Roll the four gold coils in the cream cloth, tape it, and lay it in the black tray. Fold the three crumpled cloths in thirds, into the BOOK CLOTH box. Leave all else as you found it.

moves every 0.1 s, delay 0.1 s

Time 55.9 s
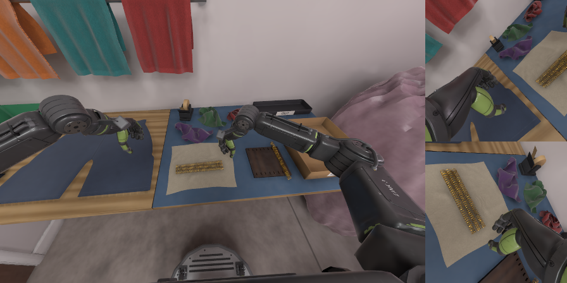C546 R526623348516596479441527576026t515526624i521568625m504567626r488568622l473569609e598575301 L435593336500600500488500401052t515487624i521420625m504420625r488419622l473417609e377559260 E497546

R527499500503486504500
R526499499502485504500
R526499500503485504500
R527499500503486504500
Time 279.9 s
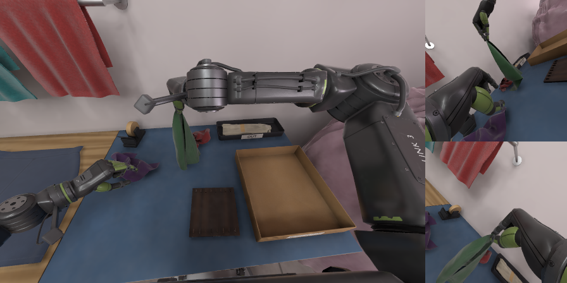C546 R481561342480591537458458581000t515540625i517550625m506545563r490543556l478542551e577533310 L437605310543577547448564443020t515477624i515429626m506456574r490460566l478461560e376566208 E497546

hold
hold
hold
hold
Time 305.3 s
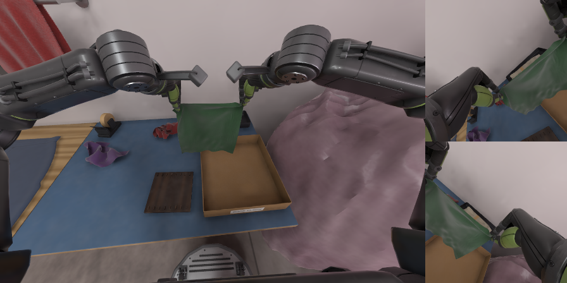C546 R531558348497597526476474594000t512541625i517550625m506545563r490543556l478542551e610531292 L478558343498596526493526404000t518461625i517449626m506455563r490457556l478458551e404537293 E497546

hold
hold
hold
hold
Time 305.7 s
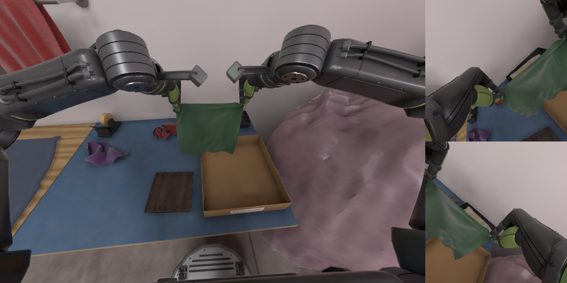C546 R531558348497597526476474594000t512541625i517550625m506545563r490543556l478542551e610531292 L478558343498596526493526404000t518461625i517449626m506455563r490457556l478458551e404537293 E497546

hold
hold
hold
hold
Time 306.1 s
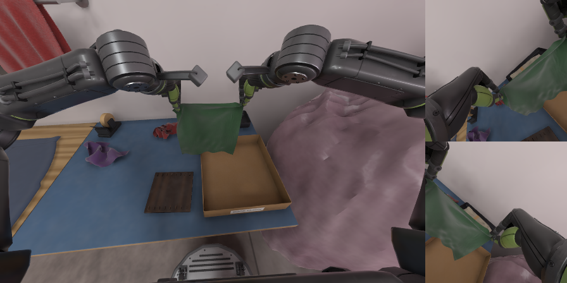C546 R531558348497597526476474594000t512541625i517550625m506545563r490543556l478542551e610531292 L478558343498596526493526404000t518461625i517449626m506455563r490457556l478458551e404537293 E497546

hold
hold
hold
hold
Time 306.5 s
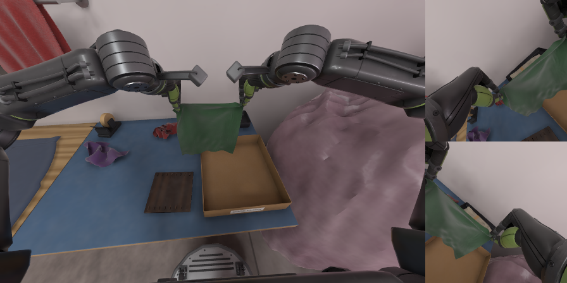C546 R531558348497597526476474594000t512541625i517550625m506545563r490543556l478542551e610531292 L478558343498596526493526404000t518461625i517449626m506455563r490457556l478458551e404537293 E497546

hold
hold
hold
hold
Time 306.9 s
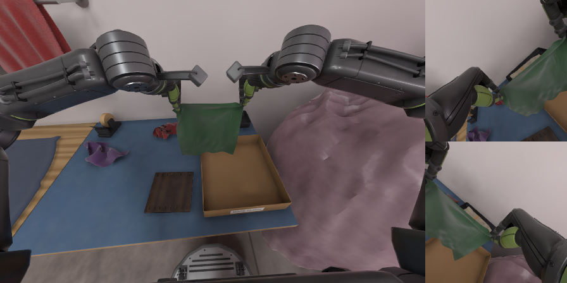C546 R531558348497597526476474594000t512541625i517550625m506545563r490543556l478542551e610531292 L478558343498596526493526404000t518461625i517449626m506455563r490457556l478458551e404537293 E497546

hold
hold
hold
hold
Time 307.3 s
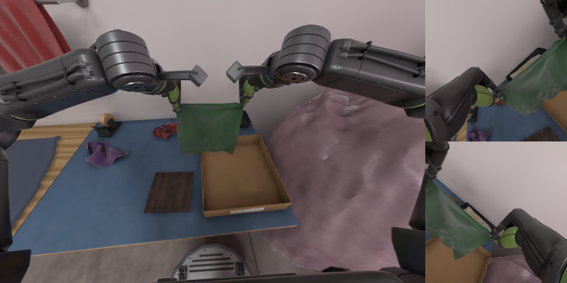C546 R531558348497597526476474594000t512541625i517550625m506545563r490543556l478542551e610531292 L478558343498596526493526404000t518461625i517449626m506455563r490457556l478458551e404537293 E497546

hold
hold
hold
hold
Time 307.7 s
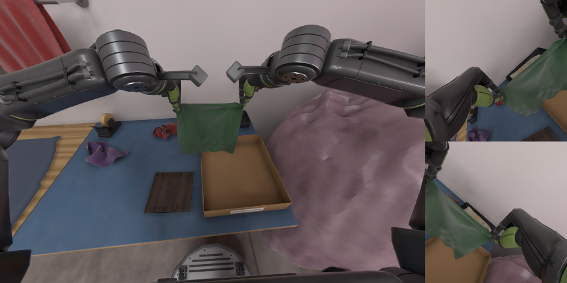C546 R531558348497597526476474594000t512541625i517550625m506545563r490543556l478542551e610531292 L478558343498596526493526404000t518461625i517449626m506455563r490457556l478458551e404537293 E497546

hold
L501499499
R503499500 L503498500
R508500502 L507498502
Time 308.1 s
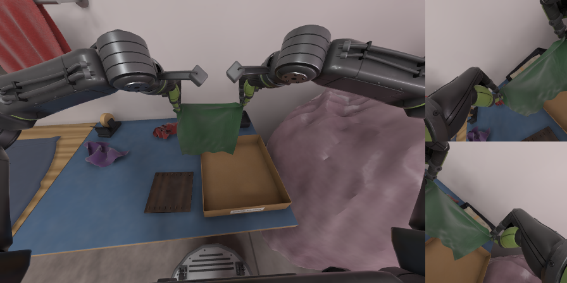C546 R531558348497597526476474594000t512541625i517550625m506545563r490543556l478542551e610531292 L479558343498597526493526404000t518461625i517449626m506455563r490457556l478458551e405537293 E497546

R514500506 L514498505
R519499509 L519499508
R521499511 L520499510
R520499511 L520499511
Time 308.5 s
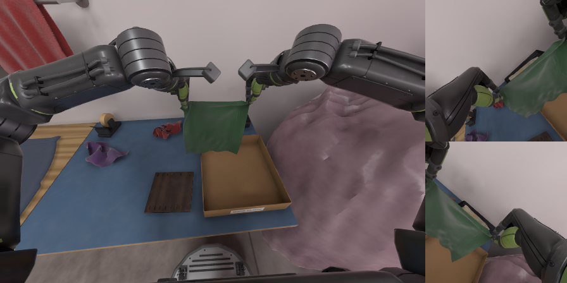C546 R537558351497597526476474594000t512541625i517550625m506545563r490543556l478542551e614533290 L485558346498597526493526404000t518461625i517449626m506455563r490457556l478458551e410537296 E497546

R519499512 L518499512
R517499512 L517499512
R515499513 L516499513
R514499514 L515499514
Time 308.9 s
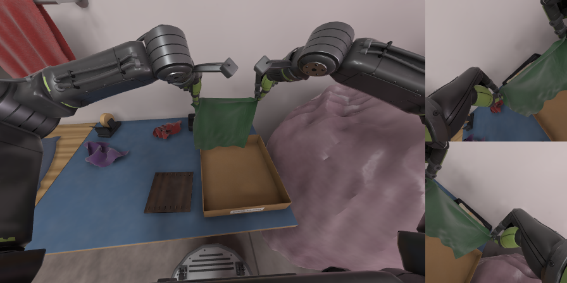C546 R545558357497597526476474594000t512541625i517550625m506545563r490543556l478542551e617536286 L493558352498597526493526404000t518461625i517449626m506455563r490457556l478458551e418536300 E497546

R514499515 L513499514
R512499515 L511499514
R510499515e499499501 L510500516e514497504
R509500517 L509501517
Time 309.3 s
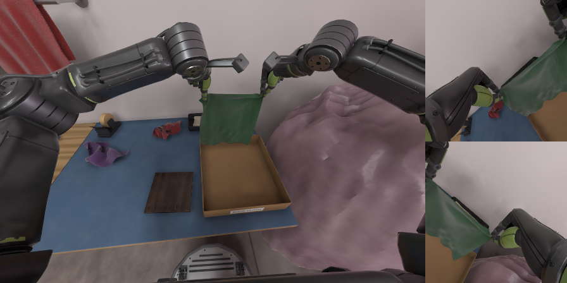C546 R551558364497597526476474594000t512541625i517550625m506545563r490543556l478542551e618538286 L499558359498597526493525404000t518461625i517449626m506455563r490457556l478458551e425536303 E497546

R508502519 L508502519
R507506520 L507506520
R504508516 L505508516
R502510510 L502510510
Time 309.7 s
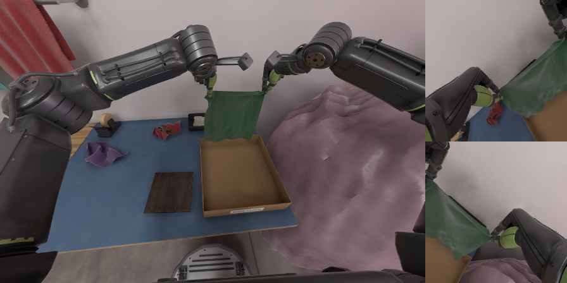C546 R555561372497597525476475594000t512541625i517550625m506545563r490543556l478542551e617538287 L503560367498597526493525404000t518461625i517449626m506455563r490457556l478458551e431536305 E497546

R500513505 L500513504
R499516501 L498516501
R499520500 L498520500
R499521499 L499521499
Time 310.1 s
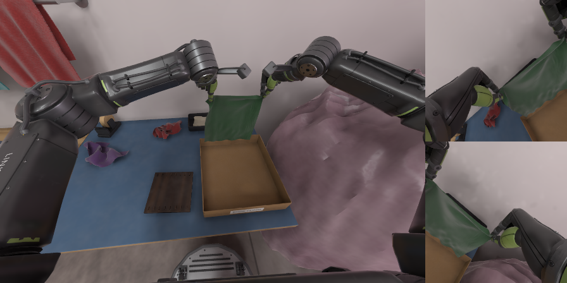C546 R556567375497597526476474593000t512541625i517550625m506545563r490543556l478542551e617541288 L503567370498597526493526404000t518461625i517449626m506455563r490457556l478458551e432540306 E497546

R499517499 L499518499
R499511499 L499511499
R499504499
L499500498
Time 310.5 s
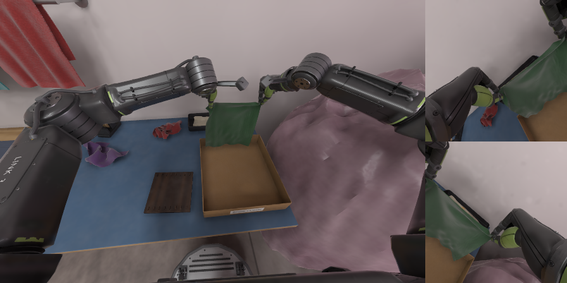C547 R556574375497597526476474594000t512541625i517550625m506545563r490543556l478542551e618544288 L503574370498597526493526404000t518461625i517449626m506455563r490457556l478458551e431545306 E497546

L499499499
hold
R499499499 L499499499
hold
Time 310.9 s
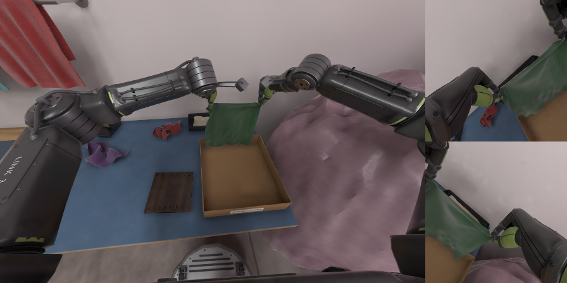C546 R556574375497597526476474594000t512541625i517550625m506545563r490543556l478542551e618545288 L503574370498597526493526404000t518461625i517449626m506455563r490457556l478458551e431545306 E497546

hold
L498498499
hold
hold
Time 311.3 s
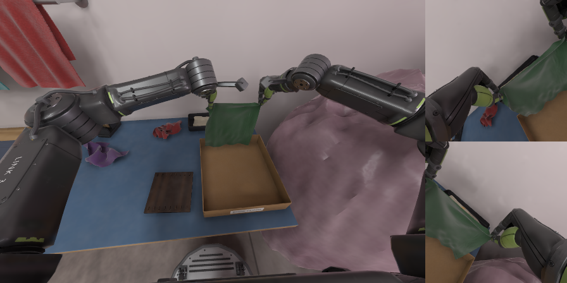C546 R556574375497597526476474594000t512541625i517550625m506545563r490543556l478542551e618545288 L503574370498597526493526404000t518461625i517449626m506455563r490457556l478458551e431545306 E497546

hold
hold
hold
hold
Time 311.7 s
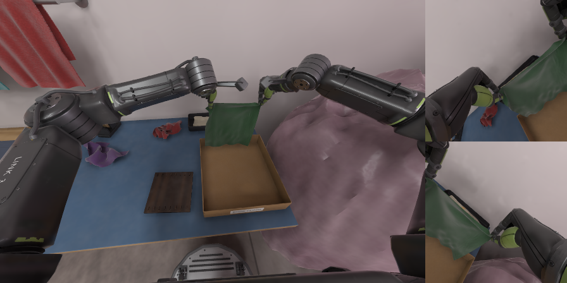C547 R556574375497597526476474594000t512541625i517550625m506545563r490543556l478542551e618545288 L503574370498597526493526404000t518461625i517449626m506455563r490457556l478458551e431545306 E497546

hold
hold
hold
hold
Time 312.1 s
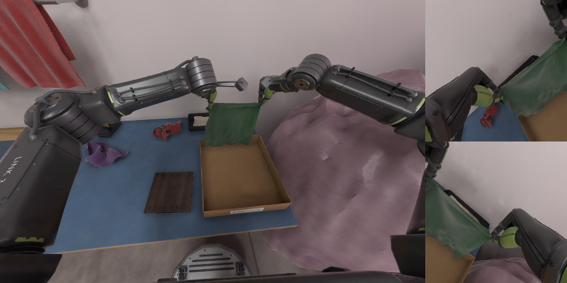C547 R556574375497597526476474594000t512541625i517550625m506545563r490543556l478542551e618545288 L503574370498597526493526404000t518461625i517449626m506455563r490457556l478458551e431545306 E497546

R499500497 L500501497
R500502496 L500503495
R501504493e502498497 L500504492e499499500
R500504491500500499500 L500504491
R500502489 L500502489
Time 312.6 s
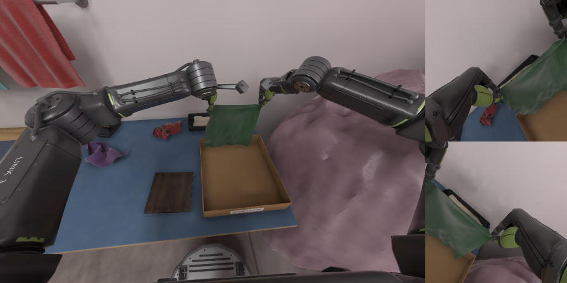C547 R556576373497597526476474594000t512541625i517550625m506545563r490543556l478542551e619545287 L504575368498597526493526404000t518461625i517449626m506455563r490457556l478458551e430545306 E497546

R501502488 L500502488
R501502488 L500502488
R500501487 L500502488
R500501487 L500501487
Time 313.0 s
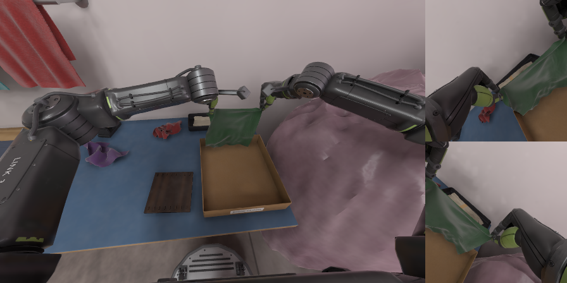C546 R557577369498597526476474594000t512541625i517550625m506545563r490543556l478542551e621545284 L504577364498596526493526404000t518461625i517449626m506455563r490457556l478458551e429546306 E497546

R500501488 L500501487
R500502488 L500502488
R500503488 L500503488
R500504489 L500504489
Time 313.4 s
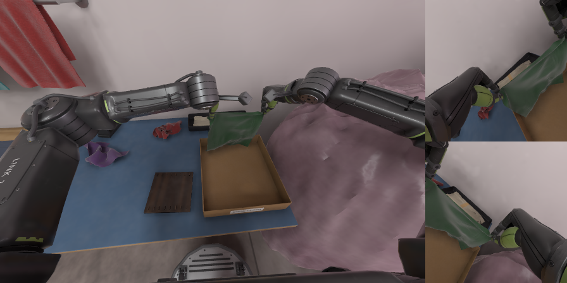C546 R557578364498597526476474594000t512541625i517550625m506545563r490543556l478542551e623546282 L505578359498596526493526404000t518461625i517449626m506455563r490457556l478458551e429546306 E497546

R500504490 L500505489
R500505490 L499505490
R500506490 L499506490
R500505492 L500505492
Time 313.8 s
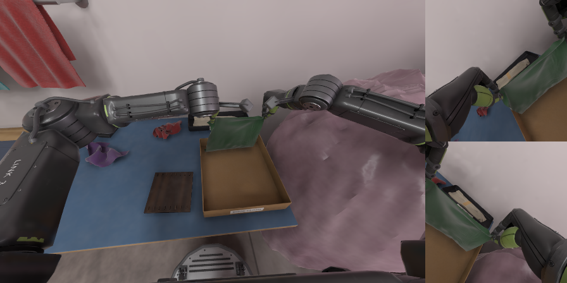C546 R557581360498597526476474594000t512541625i517550625m506545563r490543556l478542551e625547279 L505580355498596526493526404000t518461625i517449626m506455563r490457556l478458551e428548306 E497546

R500503494 L500503494
hold
R499499498 L499500498
hold
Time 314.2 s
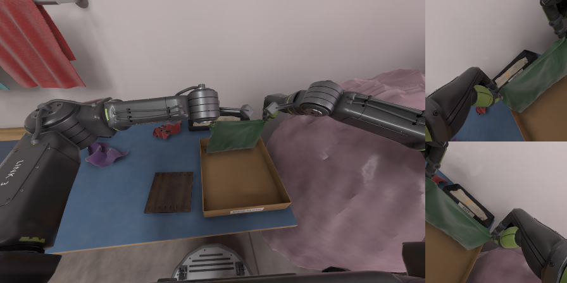C546 R558583358498597526476475594000t512541625i517550625m506545563r490543556l478542551e626548278 L505582353498597526493526404000t518461625i517449626m506455563r490457556l478458551e428549306 E497546

hold
hold
hold
R498498499
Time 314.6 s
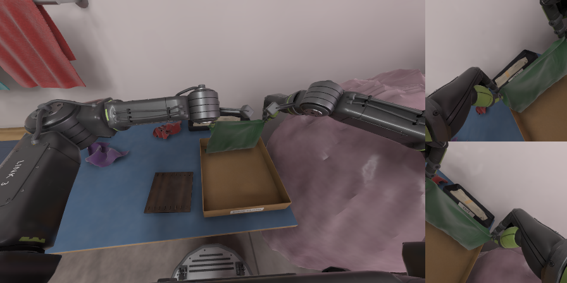C546 R558583358498597526476475594000t512541625i517550625m506545563r490543556l478542551e626548278 L505582353498597526493526404000t518461625i517449626m506455563r490457556l478458551e428549306 E497546

hold
hold
hold
R499499497 L499498498e502495500
R500499495 L499499496499499500500
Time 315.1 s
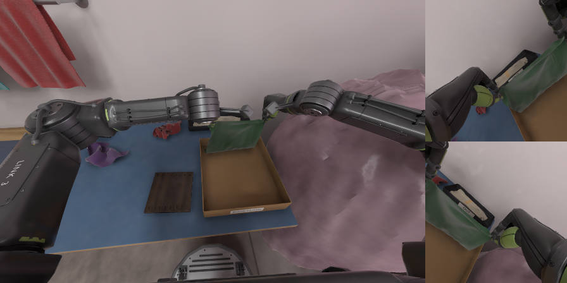C546 R557583358498597526476475594000t512541625i517550625m506545563r490543556l478542551e626548278 L505582353498597526493526404000t518461625i517449626m506455563r490457556l478458551e428549306 E497546

R500499493 L499499494
R500500492 L500500492500500500500
R500502492 L500502491
R500504492 L499504491
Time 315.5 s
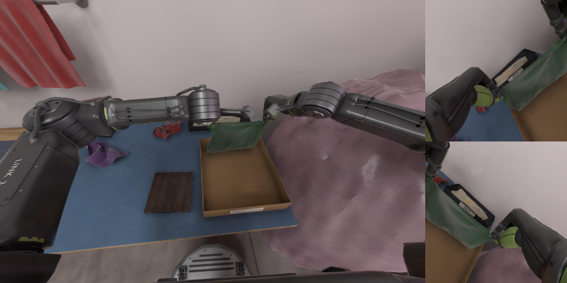C546 R557583355498597526475475594000t512541625i517550625m506545563r490543556l478542551e627548277 L505582351498597525493525403000t518461625i517449626m506455563r490457556l478458551e428547306 E497546

R500506493 L499506493
R500509494 L499509494
R500511495 L499511495
R499512496 L499512496
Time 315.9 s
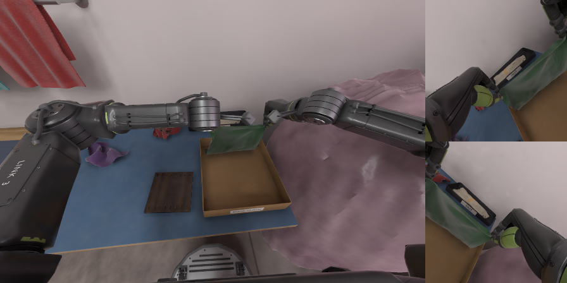C546 R558586353498597526476475594000t512541625i517550625m506545563r490543556l478542551e628549275 L505585348498597525493525403000t518461625i517449626m506455563r490457556l478458551e428549306 E497546

R499511496 L499512496
R499511497 L499511497
R499508500 L499508500
R499506502 L499506503
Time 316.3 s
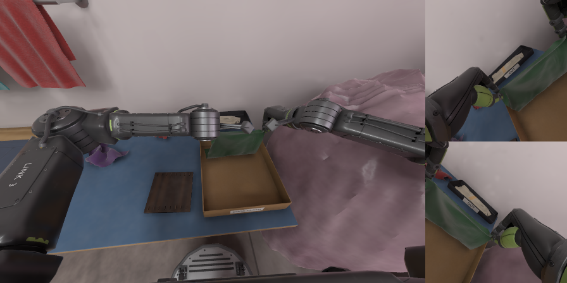C546 R558591352498597526476475594000t512541625i517550625m506545563r490543556l478542551e628551274 L505591347497597525493525403000t518461625i517449626m506455563r490457556l478458551e428553306 E497546

R499504506e497498504 L499504506
R498503509 L498503508
R498502511 L498503511
R497503512 L497503513
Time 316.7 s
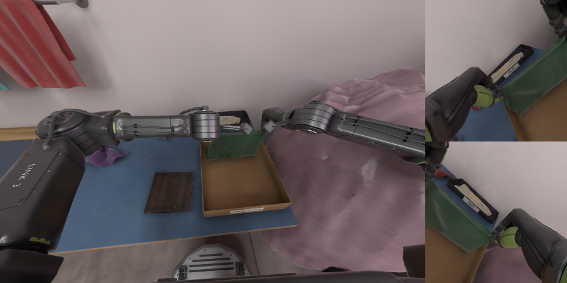C546 R558594354498597526476475594000t512541625i517550625m506545563r490543556l478542551e627551276 L505593350497597525493525403000t518461625i517449626m506455563r490457556l478458551e428554306 E497546

R497503512 L498503512
R498504511 L498504511e499499500
R498504510 L498504509
R499505509 L498504508
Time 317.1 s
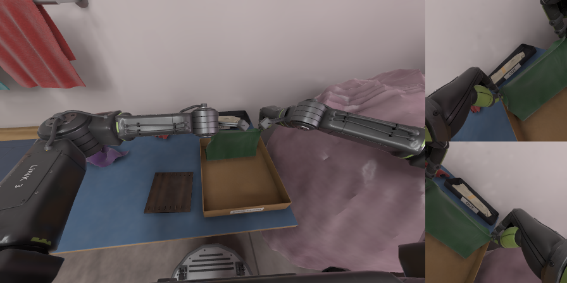C546 R557596360498597525476475594000t512541625i517550625m506545563r490543556l478542551e625552279 L505595355497597525493525403000t518461625i517449626m506455563r490457556l478458551e428555306 E497546

R498505507 L498505508
R498505507 L498506507
R498506508 L498506507
R499506508 L499506507
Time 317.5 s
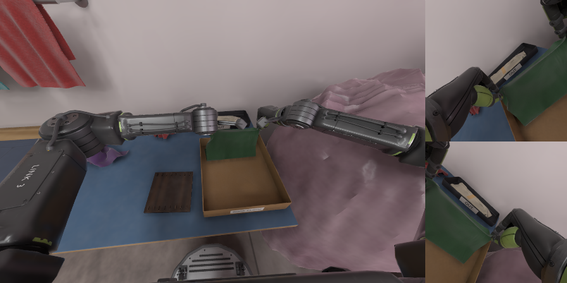C546 R557598364498597526476475594000t512541625i517550625m506545563r490543556l478542551e623553282 L504598359497597525493525403000t518461625i517449626m506455563r490457556l478458551e428556306 E497546

R498506507 L499507508
R498506507 L498507507
R498507507 L498507507
R499508507 L498507507
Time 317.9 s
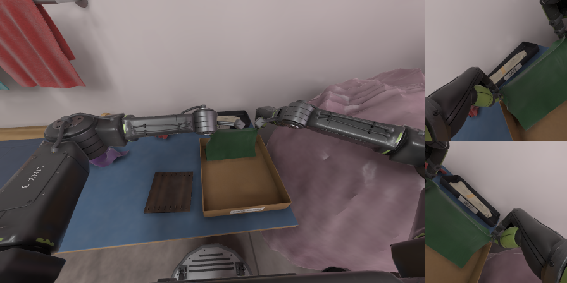C546 R556602368498597526476475594000t512541625i517550625m506545563r490543556l478542551e622555284 L504601363497597525493525403000t518461625i517449626m506455563r490457556l478458551e429558306 E497546

R499508506 L498508506
R498508506e496500505 L499508506
R498508506 L499508506
R498508506 L498509506
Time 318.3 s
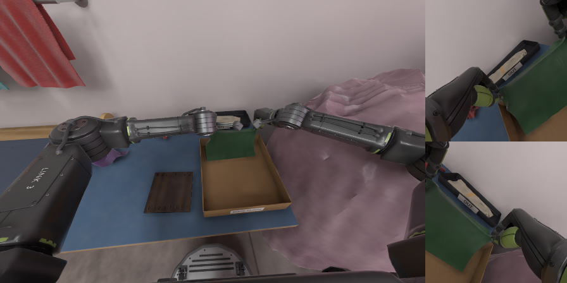C546 R556606371498597525476475594000t512541625i517550625m506545563r490543556l478542551e620556286 L504605366497597525493525403000t518461625i517449626m506455563r490457556l478458551e430560306 E497546

R498509505500501501500 L498509506
R499509505 L498508505
R499507504 L499507504
R499505503 L499506503
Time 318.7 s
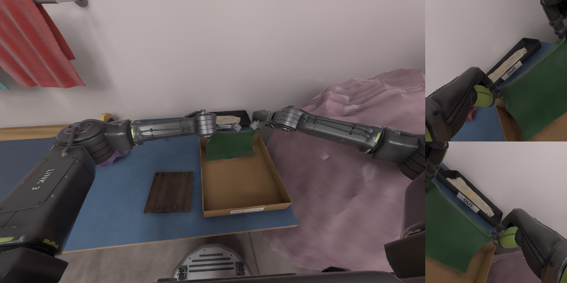C547 R556610374498597525477475594000t512541625i517550625m506545563r490543556l478542551e618557288 L503609369497597525493525403000t518461625i517449626m506455563r490457556l478458551e431562306 E497546

R499503502 L499504501
R499502501 L499501500
L499500500
hold
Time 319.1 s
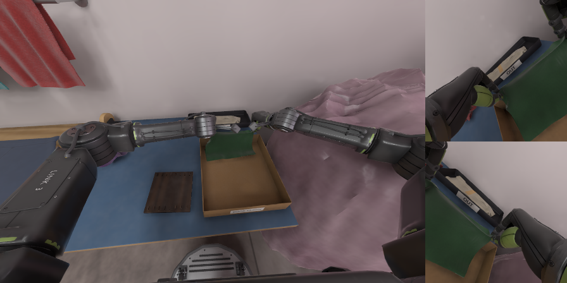C547 R556612375498597526476475594000t512541625i517550625m506545563r490543556l478542551e617558289 L503612370497597525493525403000t518461625i517449626m506455563r490457556l478458551e431564306 E497546

hold
hold
hold
R499501499501499499500 L499501498501500500500e500498500
R499503498 L499503497
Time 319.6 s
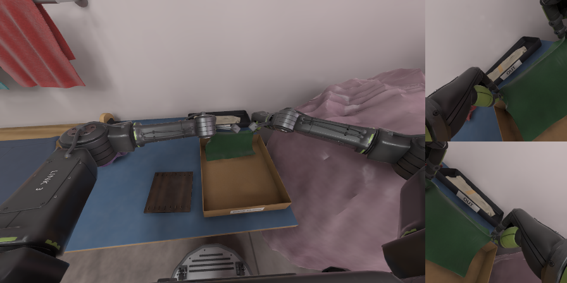C547 R556612375498597526476474594000t512541625i517550625m506545563r490543556l478542551e617559289 L503612371497597525493525403000t518461625i517449626m506455563r490457556l478458551e431564306 E497546

R499504497501499500500 L499504497501500500500
R499504497 L499505497501500500500
R500504497501500500500 L499504497502500500500
R500504497502500500500 L499504497
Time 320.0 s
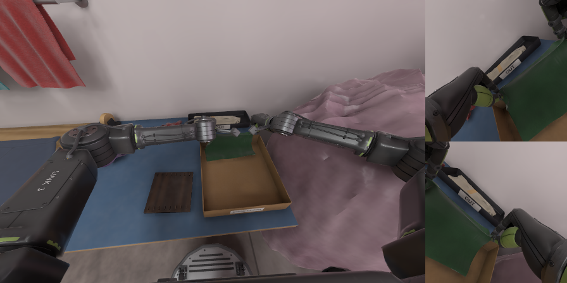C546 R556615375498596527475473593000t512541625i517550625m506545563r490543556l478542551e618560288 L503614370497596527493527404000t518461625i517449626m506455563r490457556l478458551e431565306 E497546

R500506497 L500505497501500500500
R501506497501500500500 L501505497502500500500
R501506497501500501500 L502504496
R502507497501500501500 L502504497501500500500
